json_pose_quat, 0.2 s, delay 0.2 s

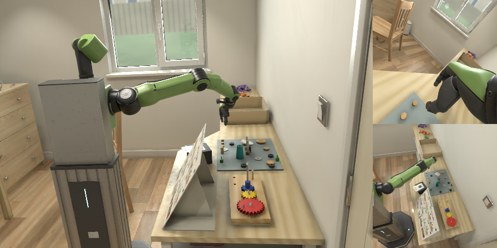R 476 -611 130, 1 2 -100, 96 27 1, 28, tips 15 16 124, 15 75 125, 6 44 75, -10 40 66. Base. Camera -1305 -545 737, 94 8 -32, 7 -100 -6
{"arm": {"position": [0.476, -0.611, 0.130], "rotation": [0.001, -0.603, -0.797, -0.010], "gripper": 0.028, "thumb": [0.015, 0.016, 0.124], "index": [0.015, 0.075, 0.125], "middle": [0.006, 0.044, 0.075], "ring": [-0.010, 0.040, 0.066]}, "base": [0.000, 0.000, 0.000]}

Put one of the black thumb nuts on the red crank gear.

{"arm": {"position": [0.435, -0.643, 0.085], "rotation": [-0.001, -0.650, -0.760, -0.011], "gripper": 0.017, "thumb": [0.015, 0.027, 0.123], "index": [0.016, 0.064, 0.124], "middle": [0.006, 0.044, 0.072], "ring": [-0.010, 0.040, 0.065]}}
